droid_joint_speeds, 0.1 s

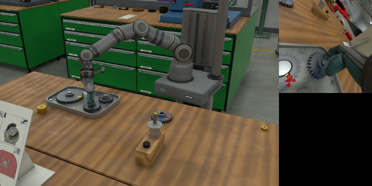R joints 52 56 34 65 10 55 -81, 565 -201 45, 0 0 -100, 74 68 0, 44, tips 12 11 105, 18 68 106, 3 67 106. Torso joints 537. Base. Camera 1419 663 669, -74 -51 -43, -57 82 -1

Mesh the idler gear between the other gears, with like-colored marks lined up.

[0.00, -0.06, 0.01, -0.02, 0.01, 0.06, 0.04, 0.46, -0.001, 0.010, 0.000, 0.000, 0.000, 0.000, 0.000, 0.000, 0.000, 0.000, 0.000, 0.000, 0.00]
